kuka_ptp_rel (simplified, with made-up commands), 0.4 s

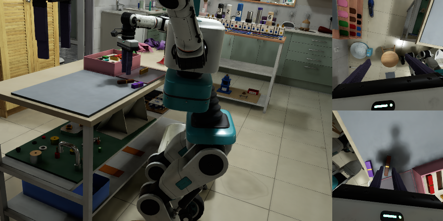R joints 88 65 -81 127 -86 97 21, 353 -258 75, -1 0 -100, 67 -74 0, 31. L joints -13 132 21 75 129 -103 2, 406 472 325, 0 0 -100, 0 -100 0, 128. Torso joints 257. Base. Camera 76 1239 508, 3 -92 -38, -99 -8 10

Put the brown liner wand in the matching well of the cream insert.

R: PTP_REL {A1 -1.98, A2 0.25, A3 -1.06, A4 0.55, A5 -2.38, A6 -1.90, A7 0.42}
